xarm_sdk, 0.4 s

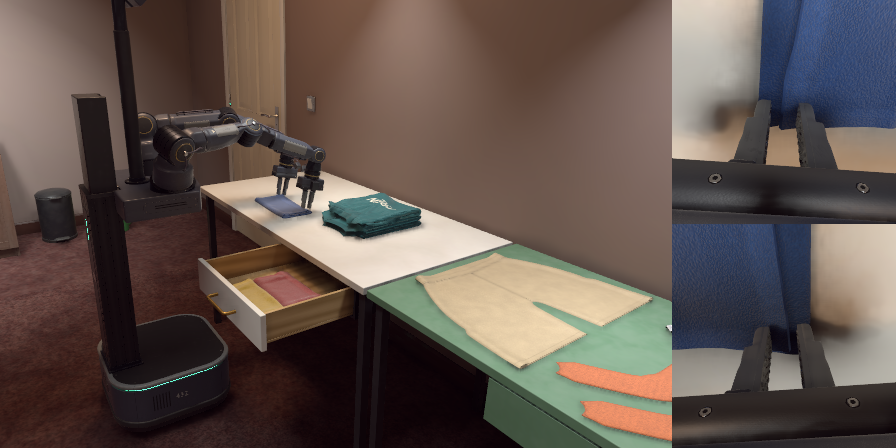R 629 -132 816, -21 0 -98, 98 1 -21, 20. L 632 104 816, -20 0 -98, -98 -2 20, 20. Base. Camera -448 -1981 1491, 52 78 -33, 84 -55 2
right.set_servo_cartesian([628.9, -132.1, 815.8, -168.0, 0.1, 90.7])
right.set_gripper_position(156)
left.set_servo_cartesian([631.6, 103.7, 816.0, 168.3, 0.1, -89.1])
left.set_gripper_position(156)
base.move(0.0, 0.0, 0.0)

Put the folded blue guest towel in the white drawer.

right.set_servo_cartesian([629.2, -132.0, 815.7, -168.0, 0.1, 90.7])
left.set_servo_cartesian([631.9, 103.7, 815.8, 168.2, 0.1, -89.1])
base.move(17.0, 0.0, 0.0)
